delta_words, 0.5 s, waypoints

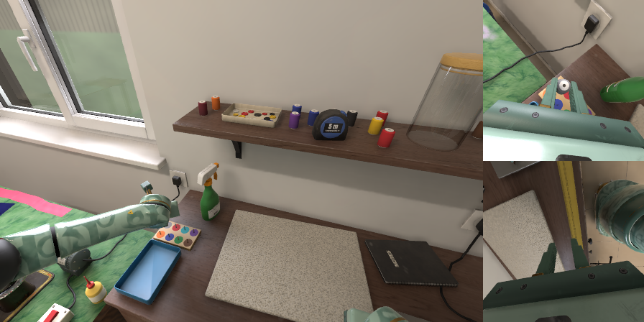R 199 541 137, 6 97 23, -29 24 -92, 29. L -270 573 522, -23 74 64, 94 0 34, 23. Base. Head 18 34. Camera 1476, 0 56 83, 100 0 0

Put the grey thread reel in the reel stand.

R right 0 L left 7 down 9 away 20 tipaway 0 close 6 B500500500 E500501
